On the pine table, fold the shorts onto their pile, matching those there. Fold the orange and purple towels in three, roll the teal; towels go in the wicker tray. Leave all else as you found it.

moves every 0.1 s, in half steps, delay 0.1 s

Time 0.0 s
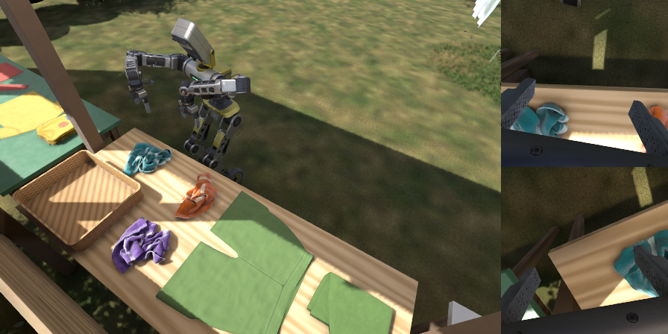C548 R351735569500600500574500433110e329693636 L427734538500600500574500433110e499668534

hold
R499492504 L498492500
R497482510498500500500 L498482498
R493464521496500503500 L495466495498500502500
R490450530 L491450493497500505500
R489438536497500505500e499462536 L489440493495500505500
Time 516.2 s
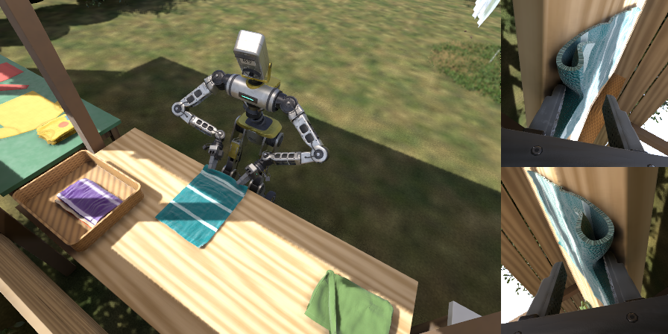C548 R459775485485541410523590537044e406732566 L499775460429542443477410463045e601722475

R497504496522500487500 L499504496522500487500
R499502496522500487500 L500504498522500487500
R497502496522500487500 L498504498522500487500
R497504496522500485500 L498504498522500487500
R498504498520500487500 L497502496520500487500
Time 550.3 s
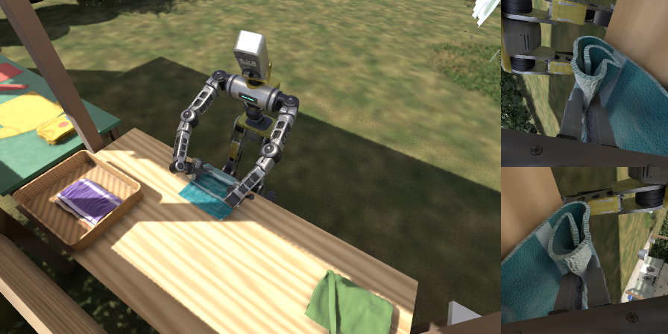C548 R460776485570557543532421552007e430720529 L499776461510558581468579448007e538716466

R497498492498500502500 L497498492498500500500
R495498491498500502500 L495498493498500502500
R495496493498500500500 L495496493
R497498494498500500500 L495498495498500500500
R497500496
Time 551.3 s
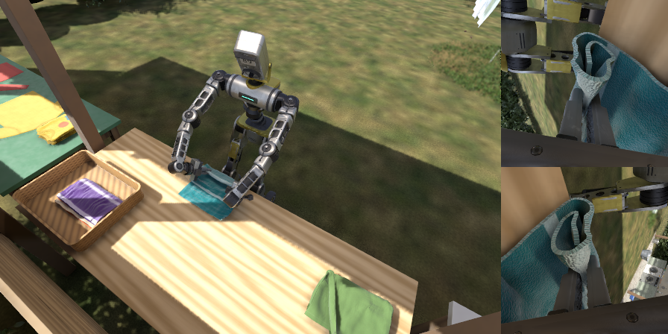C548 R458775483569559541533423555007e431719527 L497775459509560579467577445007e535716467

R500492502 L500494502
R500490502502500500500 L500490502502500500500
R501490504504500497500 L503490504504500499500
R505494507504500497500 L505494507506500497500
R508498513506500497500 L508496511
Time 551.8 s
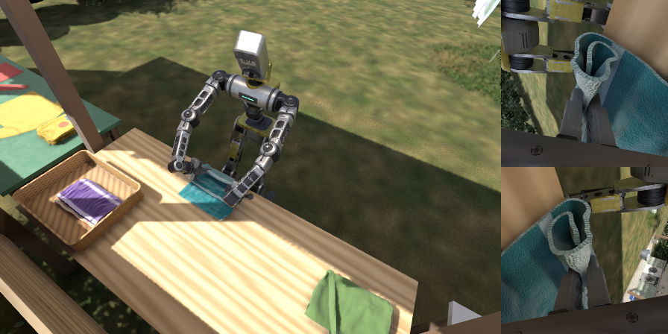C548 R458773483570558542533422554007e429719528 L498773459509559580467578447007e537715466

R510500515506500497500 L510500517505498495500
R510500517505500495500 L510500517
L508502511504500497500
R503504506 L503502506
R500508502 L500508502
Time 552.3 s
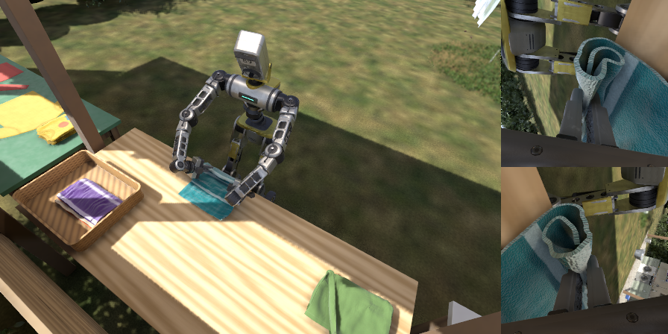C548 R460773487571555544531420551007e427720531 L500773462510556582469580449007e541715465

R500512500 L500512500
R499510496 L500512498
R497508496500500502500 L499510496500500500500
hold
R500502500500500500500
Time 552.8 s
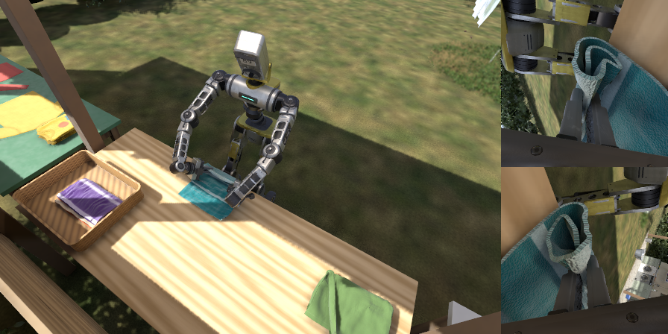C548 R460775486571556544531420551007e429721530 L500776462510556582469580449007e539717466

hold
hold
R501496504500500500505 L501496504500500500505
R503492506500500500517 L503492506500500500517
R503490506 L505490505
R505490505500500500512 L503490506500500500512e515484492
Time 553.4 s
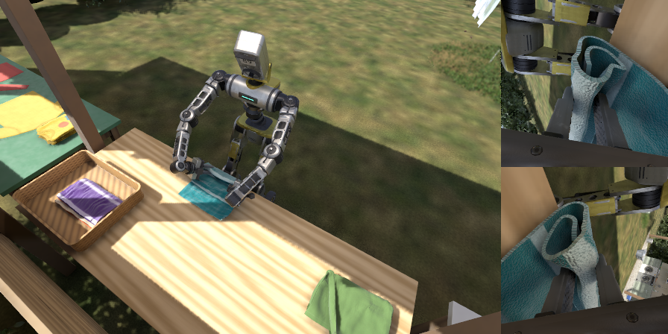C548 R460775487571556544531420551024e427721531 L500775463510557582469580449024e541716465

R503492506 L503490506
R503492506 L503492506
R503494504 L503496504
hold
hold
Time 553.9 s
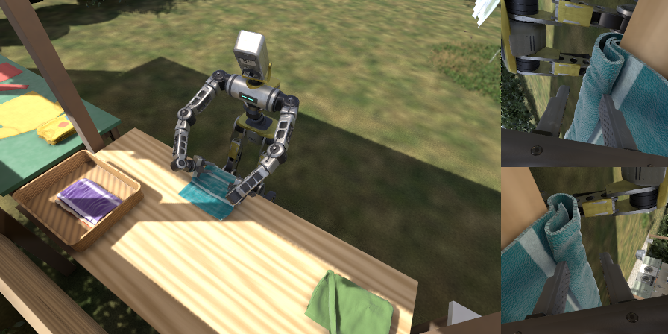C548 R461773488570556544532420551036e424720533 L501773464510557582469580449036e544713463

hold
hold
hold
hold
hold
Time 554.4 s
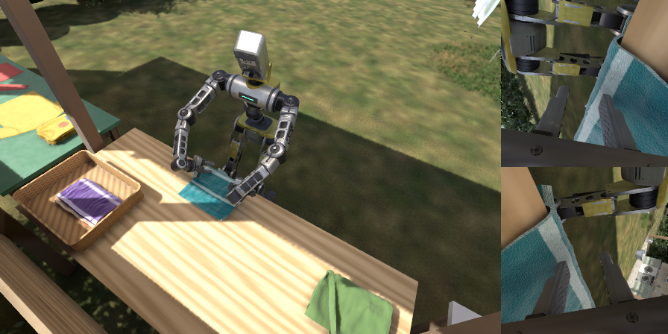C548 R461773488571556544531420551036e424720533 L501773464510557582469580449036e545713463

hold
hold
hold
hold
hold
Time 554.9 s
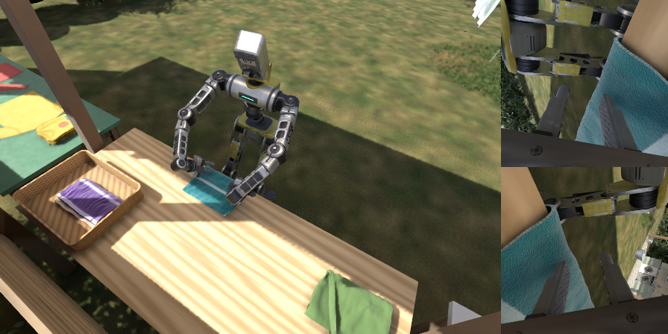C548 R461773488571556544531420551036e424720533 L501773464510557582469580449036e545713463

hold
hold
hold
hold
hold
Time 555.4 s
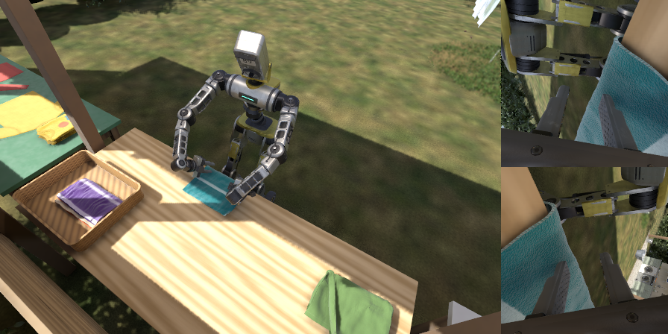C548 R461773488571556544531420551036e424720533 L501773464510557582469580449036e545713463

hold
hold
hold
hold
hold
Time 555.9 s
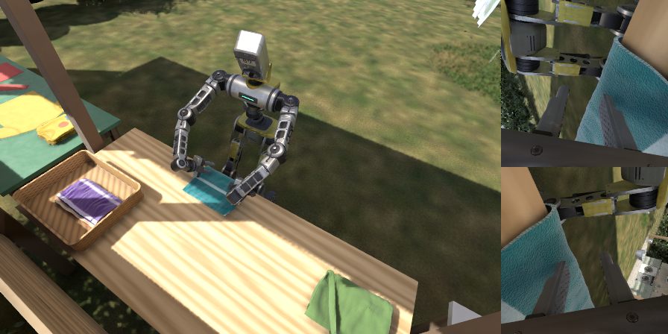C548 R461773488571556544531420551036e424720533 L501773464510557582469580449036e545713463

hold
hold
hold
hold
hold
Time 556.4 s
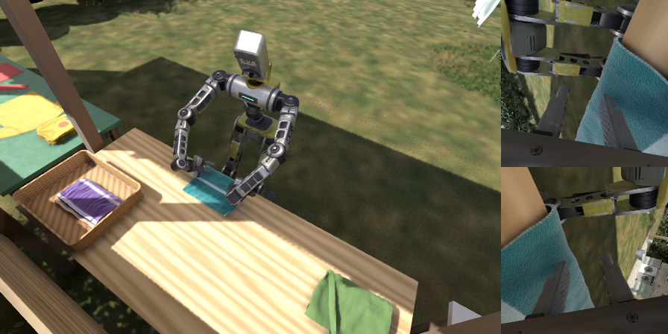C548 R461773488571556544531420551036e424720533 L501773464510557582469580449036e545713463

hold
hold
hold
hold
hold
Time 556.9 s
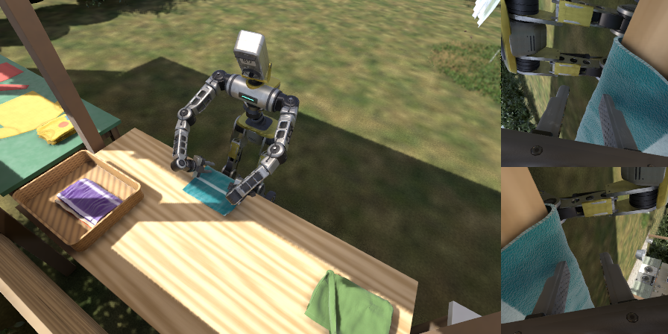C548 R461773488571556544531420551036e424720533 L501773464510557582469580449036e545713463

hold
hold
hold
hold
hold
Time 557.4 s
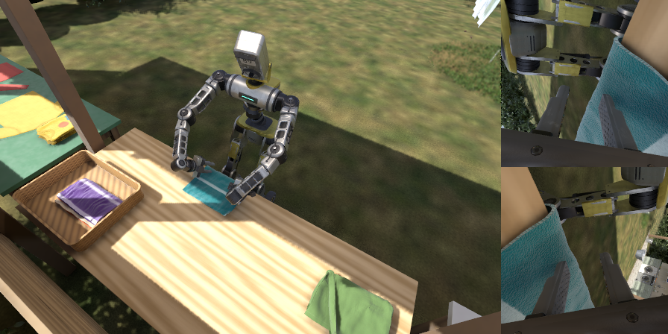C548 R461773488571556544531420551036e424720533 L501773464510557582469580449036e545713463

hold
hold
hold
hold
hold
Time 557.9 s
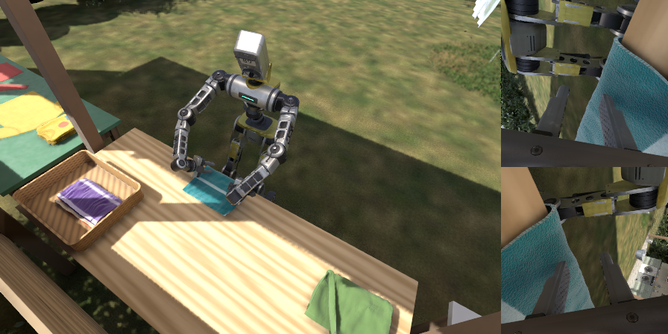C548 R461773488571556544531420551036e424720533 L501773464510557582469580449036e545713463

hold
R501496496496500503500 L501496496494500503500
R503492494491498507504e486482504 L505492493491502505504
R505488489485498510500e479474507 L507486489483502508500
R506486485480498515505 L506484487477502511503
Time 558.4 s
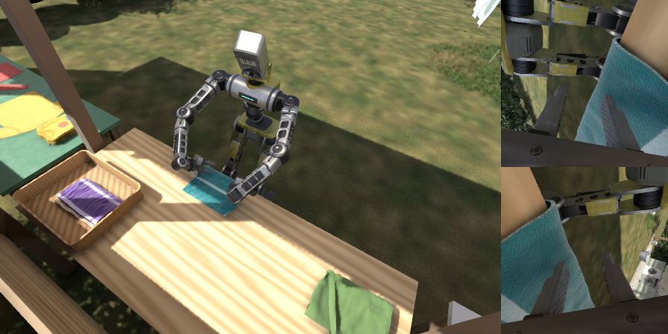C548 R462771487568561541534425556040e422717533 L501771463509563578465575444040e549710461

R506482483476498517500 L506482483475502511500
R501480482476498517500 L501482482473504512503
R495480478476498519500 L493480477472502514500
R488480473474498520505 L488480471472502514503
R481480468474498520500 L481480466472502514500
